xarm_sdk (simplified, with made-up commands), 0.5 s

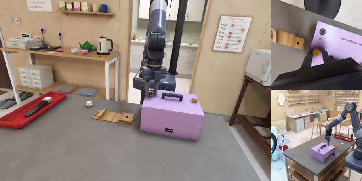R 448 43 1010, -1 0 -100, -56 83 1, 32. Base. Camera 1094 84 1290, -91 -16 -39, -20 98 6
arm.set_servo_cartesian([448.2, 43.3, 1010.2, 179.7, -0.3, -145.8])
arm.set_gripper_position(249)
base.move(0.0, 0.0, 0.0)

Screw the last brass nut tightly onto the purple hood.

arm.set_servo_cartesian([447.8, 43.4, 1010.0, 179.7, -0.3, -120.9])
